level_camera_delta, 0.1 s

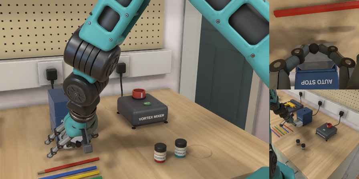R -141 370 673, -20 87 46, -92 0 -39, 10, tips 0 -14 121, 19 74 118, 0 11 122, -19 74 118. Camera 404, 0 31 95, 100 -1 0

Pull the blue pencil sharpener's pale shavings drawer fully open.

R505500486500500500490t500513494i500496502m500482491r500496502
